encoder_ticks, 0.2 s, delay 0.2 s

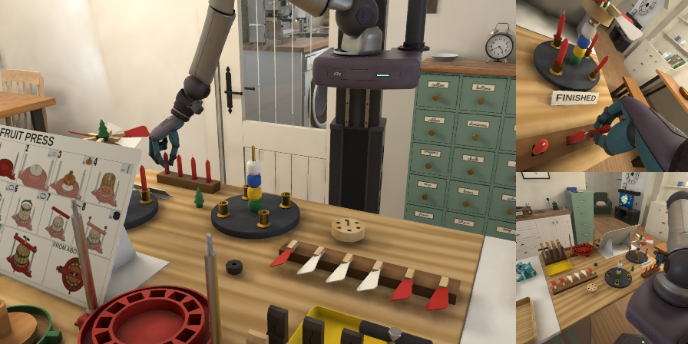R joints 58 68 -17 92 -53 -28 48, 284 -505 63, 0 1 -100, 64 -77 -1, 5, tips 15 36 124, 24 55 125, 7 57 125, -10 40 64, -21 39 58. Torso joints 841. Base. Camera 1442 183 537, -88 -31 -36, -32 95 -3
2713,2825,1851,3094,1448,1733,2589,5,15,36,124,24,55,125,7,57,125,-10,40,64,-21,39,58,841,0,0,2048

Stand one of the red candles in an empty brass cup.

2719,2784,1858,3114,1412,1747,2612,0,16,48,120,23,49,123,6,48,122,-10,40,59,-20,39,55,841,0,0,2048
